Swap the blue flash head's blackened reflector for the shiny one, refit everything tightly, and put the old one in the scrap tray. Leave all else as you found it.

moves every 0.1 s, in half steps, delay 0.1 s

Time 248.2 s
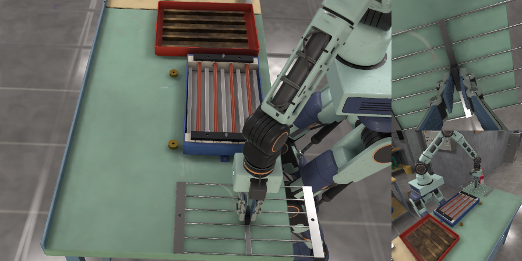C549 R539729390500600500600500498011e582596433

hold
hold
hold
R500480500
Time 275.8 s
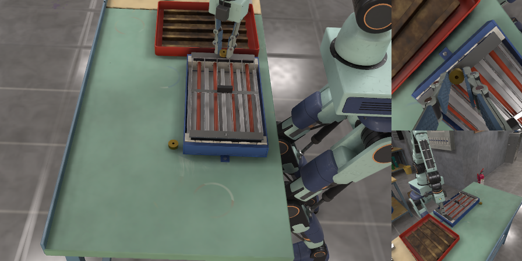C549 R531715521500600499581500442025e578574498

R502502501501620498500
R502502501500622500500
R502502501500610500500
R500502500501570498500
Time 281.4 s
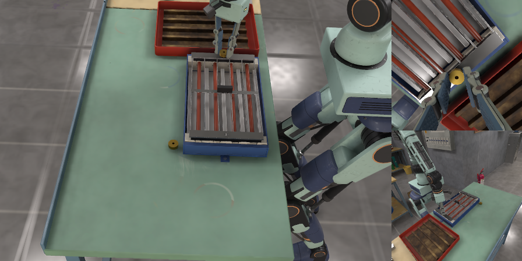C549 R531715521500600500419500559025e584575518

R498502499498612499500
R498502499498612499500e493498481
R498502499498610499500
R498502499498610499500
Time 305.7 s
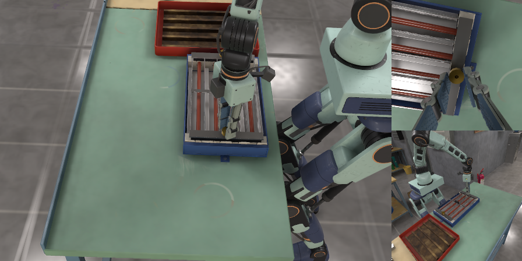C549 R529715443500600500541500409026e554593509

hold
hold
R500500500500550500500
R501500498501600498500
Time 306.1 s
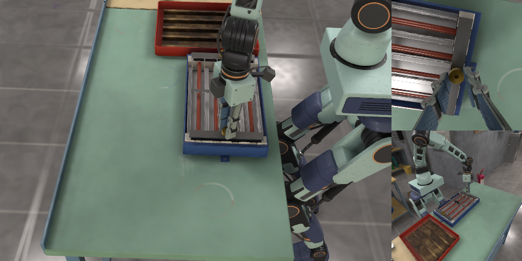C549 R529715443500600500538500407026e555591507

R501500498501620498500
R501500498500620500500
R501500498500622500500
R501500498501618498500e521480466
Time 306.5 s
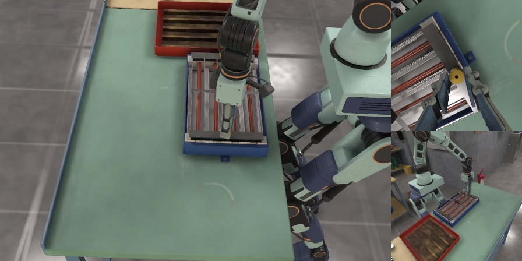C549 R529715443500600500452500412026e561585498

R501502498499620497500
R501502498499620497500
R499502497501620498500
R499502497501620498500
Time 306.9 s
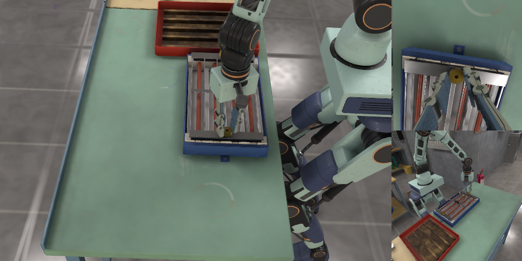C549 R529715443500600500402500482026e566581491

R499502497501620498500
R499502497499618497500
R499502497499618497500
R499502497499618497500
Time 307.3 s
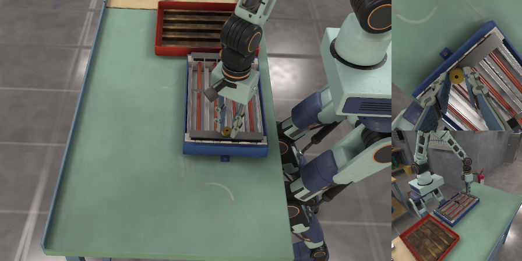C549 R529715443499600500425499566026e571579483

R499502497498622499500
R498502499498620499500
R498502499498620499500
R498502499498620499500e510498480
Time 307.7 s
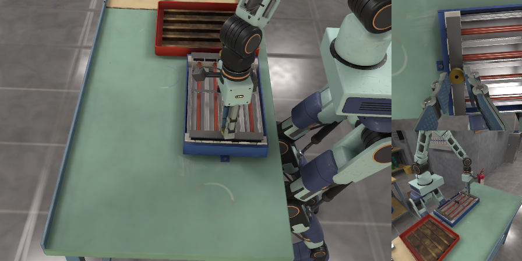C549 R529714443500600501504499600026e574577476

R498502499500620500500
R498502499500622500500
R497502501500620500500
R499504502500622500500
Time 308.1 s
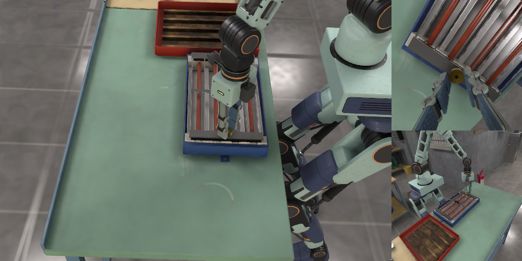C549 R529714443500600500581500558026e577577471

R499504502500618500500
R499504502500618500500
R499504502500622500500
R500504500501612498500
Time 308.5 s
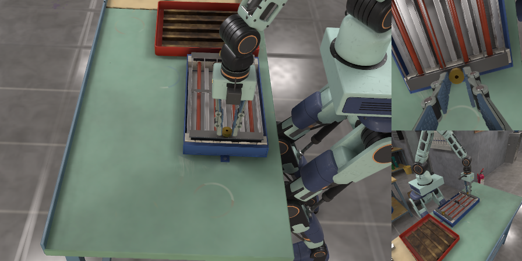C549 R529714443500600499596500472026e581577465

R500504500503568499500
R500502500500526500512
hold
hold
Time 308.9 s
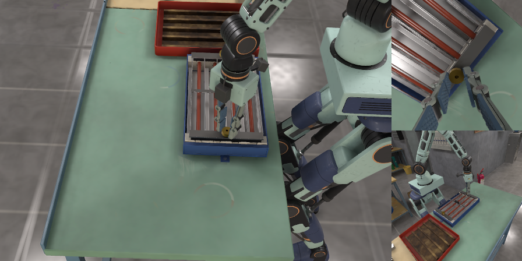C549 R529715443500600499576500435032e582577463

R502502501
hold
hold
hold
R500500500502450501500
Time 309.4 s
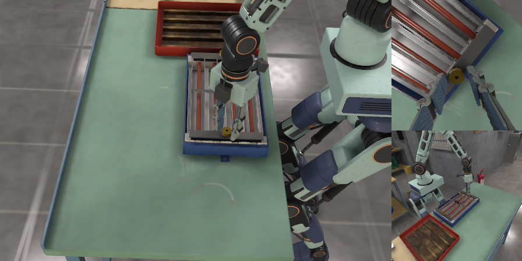C549 R529715443500600499577500436038e582578463

R500500500502402501500
R500500500500386500500e482498533
R500500500500382500500
R500498500500382500500
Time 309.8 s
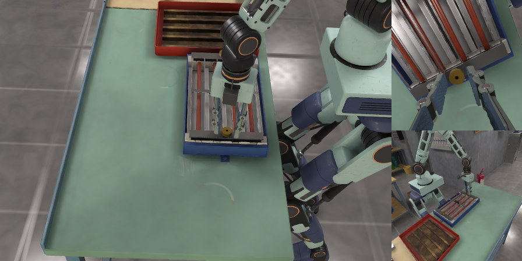C549 R529715443500600500600500499038e579577469

R501500498500386500500
R500500500500382500500
R500500500500382500500
R500500500500384500500
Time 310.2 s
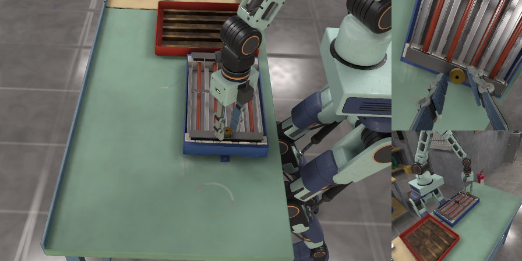C549 R529715443500600500573500568038e577577472

R500500500500382500500
R500500500500382500500
R500500500500384500500
R500500500500386500500
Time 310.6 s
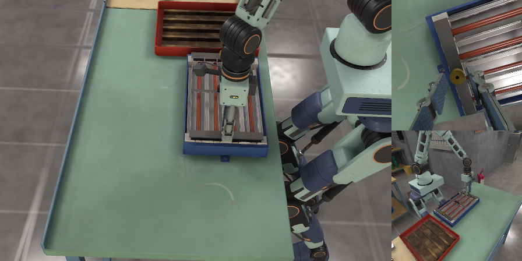C549 R529715443500600500483500599038e572578479

R500500500500384500500
R500500500500382500500e477508537
R500500500500386500500
R499500502500384500500
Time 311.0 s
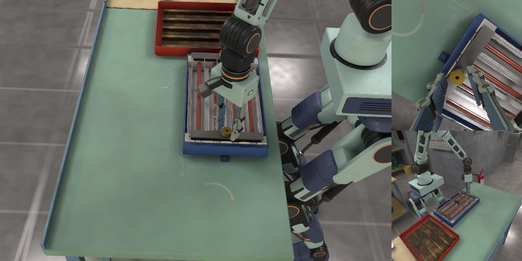C549 R529715443500600500414500551038e568580487

R500500500500382500500
R500500500499386502500
R500500500499384502500
R500500500500384500500
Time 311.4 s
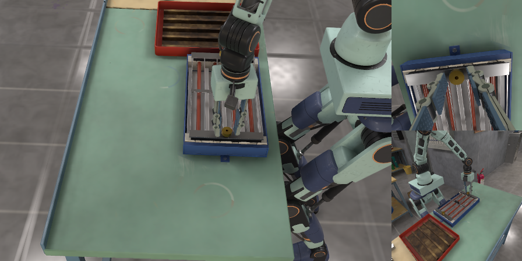C549 R529715443500600500403500477038e565582492

R500500500500382500500
R500500500500384500500
R502500501500384500500
R500500500499384502500
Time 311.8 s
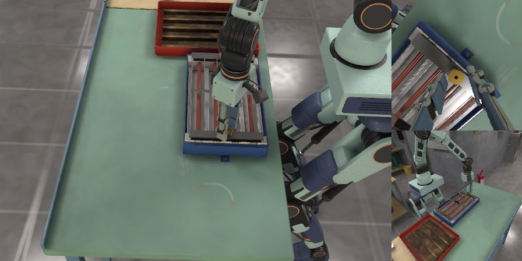C549 R529715443500600500465500406038e559587502

R500500500499392502476e475532541
R500500500500430500500
hold
hold
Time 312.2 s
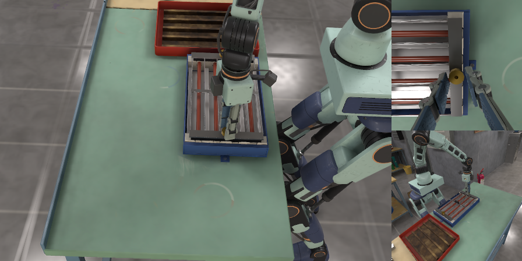C549 R529715443500600500528500404026e555592508

hold
hold
hold
hold
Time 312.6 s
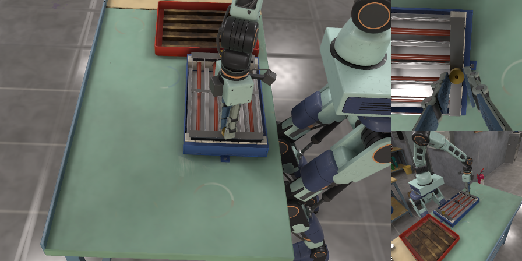C549 R529715443500600500527500404025e555592508

R500502500500550500500
R500502500500598500500
R501502498500618500500
R501502498501620498500
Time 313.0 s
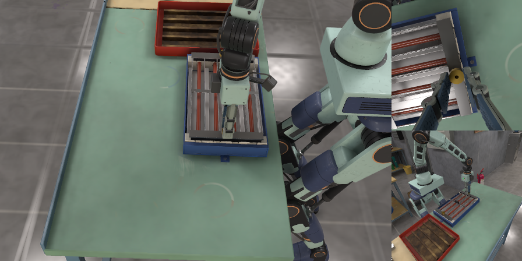C549 R529715443500600500482500402025e559587502

R501502498501622498500
R501502498501618498500
R501502498501620498500
R501502498501618498500
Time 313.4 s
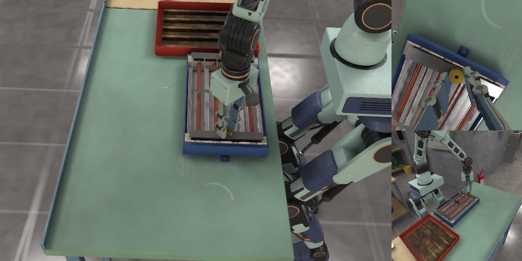C549 R529715443500600500411499454025e565582493

R501502498501618498500
R499502497499620497500
R499502497499622497500e512494472
R498504499499618497500
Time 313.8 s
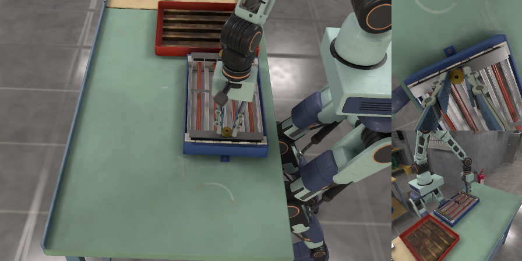C549 R529715443499600500409499541025e569579485

R498504499499620497500
R498504499498618499500
R500504500498618499500
R500504500498620499500
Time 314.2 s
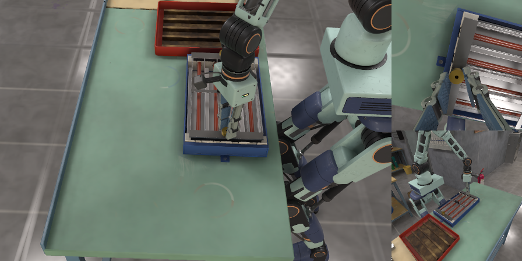C549 R529715443500600501474499597025e573578479

R500504500498620499500
R500504500498620499500
R500504500500622500500
R500504500500618500500
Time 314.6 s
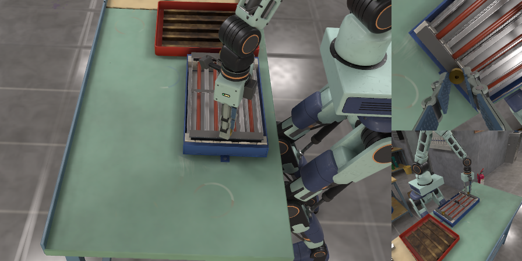C549 R529715443500600500560500580025e576577472

R500504500500618500500
R500504500500622500500
R500504500500618500500e511502479
R500504500501618498500
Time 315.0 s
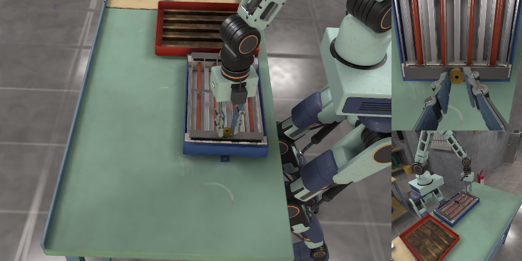C549 R529715443500600499600500503025e580577467

R500504500501620498500
R500504500501614498500
R500504500501568498500
R500504500500526500513
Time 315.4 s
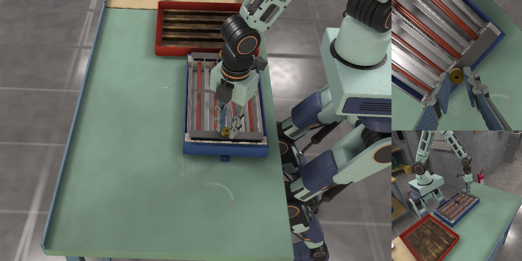C549 R529715443500600500570500429025e582578462

hold
hold
hold
hold
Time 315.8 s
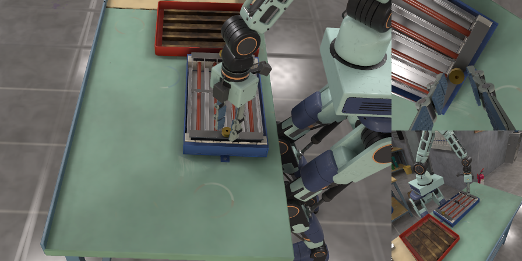C549 R529715443500600500567500426038e582578462

hold
R500500500500450500500
R500500500500400500500
R499500502500380500500
R500500500500382500500
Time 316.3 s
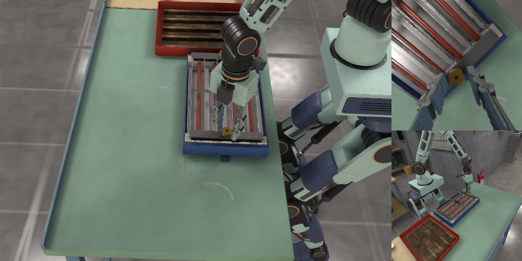C549 R529715443500600500593500464038e580577466

R500500500500382500500
R500500500500380500500
R500500500500380500500
R500500500500382500500
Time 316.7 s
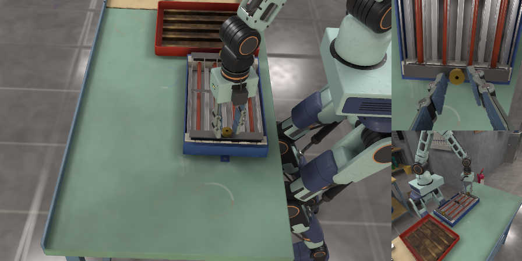C549 R529715443500600500586500551038e577577471

R500500500500382500500
R500500500500382500500e481502535
R500500500500378500500
R500500500500382500500
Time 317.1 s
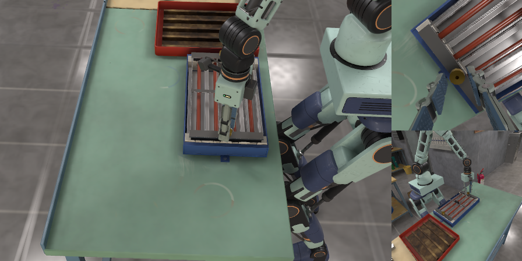C549 R529715443500600500514500599038e573578478

R500500500498380499500
R500500500498380499500
R500500500499382502500
R500500500499380502500
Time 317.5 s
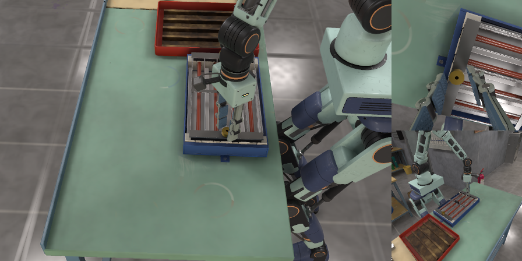C549 R529715443500600500432500573038e569579484

R502500501500380500500
R500500500500380500500
R500500500499382502500
R500500500499380502500
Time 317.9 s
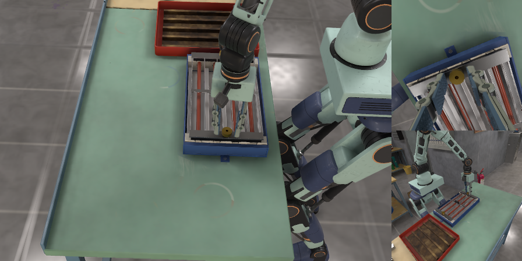C549 R529715443500600500400500504038e566581490

R500500500500380500500
R500500500500378500500e471524543
R500500500499380502500
R500500500499380502500
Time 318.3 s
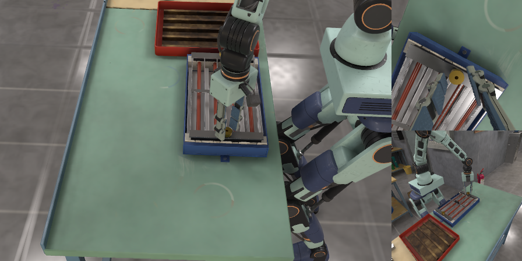C549 R529715443500600500444500417038e560586500

R500500500500380500500
R497500501500392500475
R499500502499432502500
R500500500499476502500
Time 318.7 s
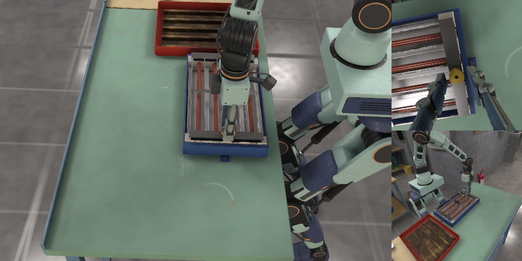C549 R529715443500600500522500403034e555591507

R501500498500496500500
hold
hold
hold
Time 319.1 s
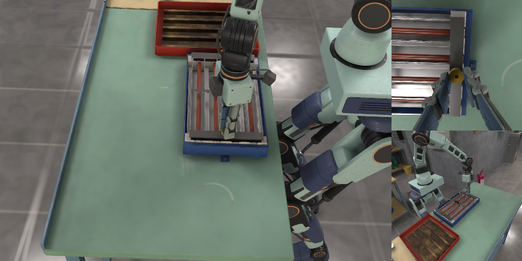C549 R529715443500600500527500404024e555592507

hold
R502502501500546500500
R502502501500592500500e517478473
R500502500501610498500
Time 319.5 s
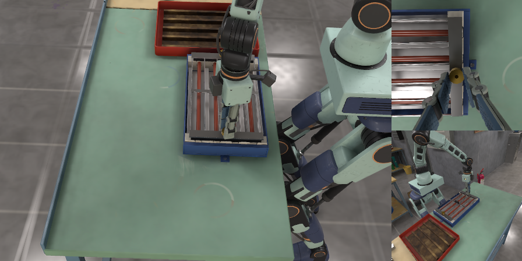C549 R529715443500600500504500400024e557589504

R501502498501612498500
R501502498501610498500
R501502498500612500500
R501502498501612498500
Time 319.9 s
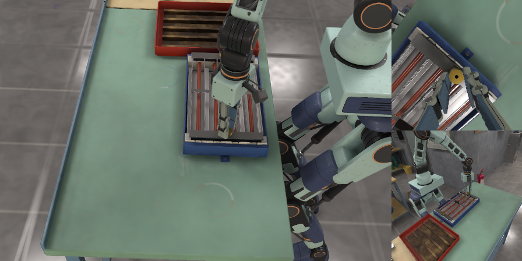C549 R529715443500600500429500429024e562584496

R501502498501612498500
R501502498501610498500
R499502497501612498500
R499502497501612498500
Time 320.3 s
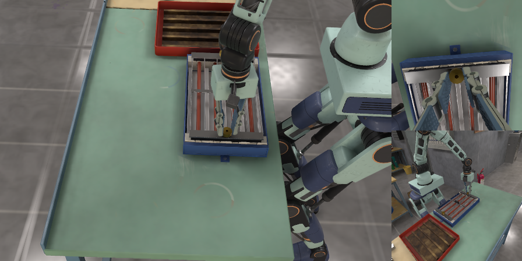C549 R529715443500600500400500505024e567580488

R499502497501612498500
R499504497499610497500
R498504499499610497500
R498504499499608497500e511498479
